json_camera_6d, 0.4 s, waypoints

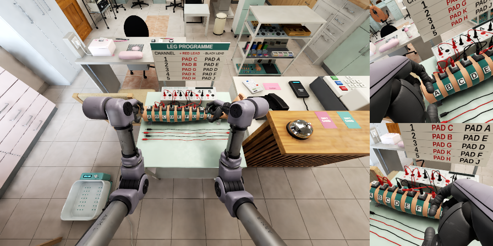R 108 -31 605, -58 54 61, -5 -77 63, 9, tips 16 30 108, 22 63 109, 5 44 74, -11 40 66, -27 38 59. L -216 -33 606, 21 53 82, 4 83 -55, 8, tips 15 -30 108, 22 -63 109, 5 -43 74, -11 -40 66, -27 -38 59. Base. Head 0 60. Camera 1579, 0 -50 -87
{"right": {"position": [0.108, -0.031, 0.605], "rotation": [-0.813, -0.337, -0.474, -0.051, -0.771, 0.635], "gripper": 0.009, "thumb": [0.016, 0.030, 0.108], "index": [0.022, 0.063, 0.109], "middle": [0.005, 0.044, 0.074], "ring": [-0.011, 0.040, 0.066], "little": [-0.027, 0.038, 0.059]}, "left": {"position": [-0.216, -0.033, 0.606], "rotation": [0.977, -0.151, -0.152, 0.043, 0.834, -0.550], "gripper": 0.008, "thumb": [0.015, -0.030, 0.108], "index": [0.022, -0.063, 0.109], "middle": [0.005, -0.043, 0.074], "ring": [-0.011, -0.040, 0.066], "little": [-0.027, -0.038, 0.059]}, "base": [0.000, 0.000, 0.000], "head": [0.002, 1.048]}

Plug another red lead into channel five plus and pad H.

{"right": {"position": [0.108, -0.032, 0.605], "rotation": [-0.813, -0.337, -0.475, -0.051, -0.772, 0.634], "gripper": 0.009, "thumb": [0.015, 0.030, 0.108], "index": [0.022, 0.064, 0.110], "middle": [0.005, 0.043, 0.074], "ring": [-0.012, 0.040, 0.066], "little": [-0.027, 0.038, 0.059]}, "left": {"position": [-0.216, -0.034, 0.606], "rotation": [0.977, -0.151, -0.152, 0.043, 0.835, -0.549], "gripper": 0.008, "thumb": [0.015, -0.030, 0.108], "index": [0.022, -0.063, 0.109], "middle": [0.005, -0.043, 0.074], "ring": [-0.011, -0.040, 0.066], "little": [-0.027, -0.038, 0.058]}, "base": [-0.097, -0.014, 0.000], "head": [0.005, 1.048]}
